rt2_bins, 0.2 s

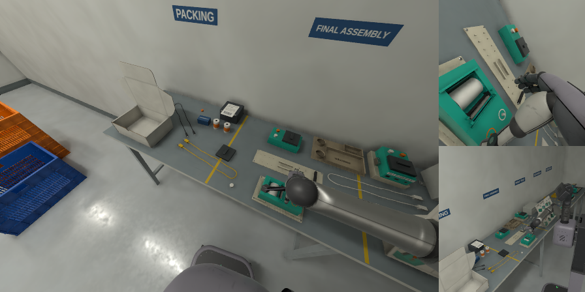R 419 -158 104, 1 -17 -99, 99 -15 4, 81, tips 13 -17 100, 17 96 100, 4 97 101, -10 97 98. Base. Camera 124 21 621, 61 19 -77, 30 -95 0

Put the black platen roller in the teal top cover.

0 128 128 128 128 128 128 0 128 128 128 128 128 128 128 128 128 128 128 128 128 128 128
